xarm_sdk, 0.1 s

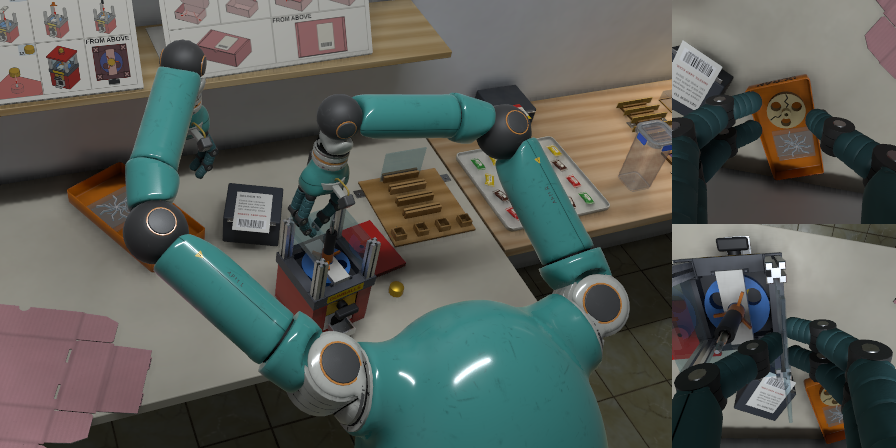R 402 139 281, -1 9 -100, -20 98 9, 0, tips 0 -7 145, 12 7 146, -12 8 146. L 578 325 292, 0 0 -100, -21 98 0, 31, tips 0 25 145, 12 -24 147, -12 -24 146. Base. Camera -531 587 1318, 63 -33 -70, -36 -93 12
right.set_servo_cartesian([402.4, 139.4, 280.5, 175.1, 0.6, -168.6])
right.set_gripper_position(0)
right.move_thumb(0.0, -7.4, 144.6)
right.move_index(11.5, 7.2, 145.9)
right.move_middle(-11.5, 7.5, 145.9)
left.set_servo_cartesian([577.6, 324.5, 291.9, 180.0, 0.0, -168.0])
left.set_gripper_position(210)
left.move_thumb(0.0, 24.5, 145.4)
left.move_index(11.5, -23.7, 146.8)
left.move_middle(-11.5, -23.6, 146.4)
base.move(0.0, 0.0, 0.0)

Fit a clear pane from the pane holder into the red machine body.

right.set_servo_cartesian([404.0, 139.2, 264.4, 175.0, 0.6, -168.7])
right.move_thumb(0.0, 6.8, 137.1)
right.move_index(11.5, -3.8, 140.7)
right.move_middle(-11.5, -3.3, 141.1)
left.set_servo_cartesian([577.6, 324.5, 291.8, 180.0, 0.0, -168.0])
left.set_gripper_position(212)
left.move_thumb(0.0, 24.1, 145.3)
left.move_index(11.5, -24.0, 146.9)
left.move_middle(-11.5, -23.8, 146.5)
base.move(0.0, 0.2, 0.0)
